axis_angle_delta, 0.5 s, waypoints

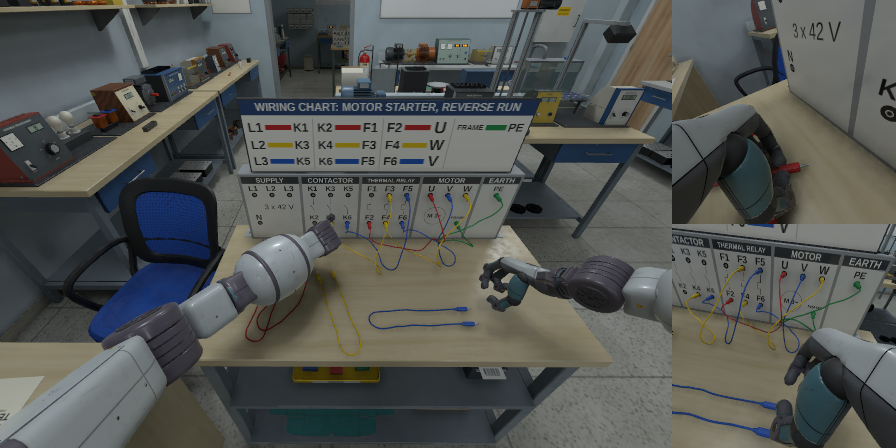R 639 -399 909, 3 42 -90, 100 -8 0, 13, tips 24 35 133, 26 81 135, 9 54 93. L 870 131 799, 31 -6 -95, -20 -98 0, 0, tips 24 -43 133, 27 -69 135, 9 -55 79. Base. Head 0 38. Camera 160 0 1521, 79 0 -62, 0 -100 0

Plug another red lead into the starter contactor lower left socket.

right position: 0.0 0.0 0.0; gripper: 1.3; thumb: 0.0 0.0 0.0; index: 0.0 0.0 0.0; middle: 0.0 0.0 0.0
left position: -0.2 -0.9 2.9; rotation: -0.87 0.12 0.47 4.9; gripper: 0.0; thumb: 0.2 -1.3 -0.7; index: 0.2 1.1 -0.5; middle: 0.0 0.0 0.0
base: 0.0 0.0 0.0
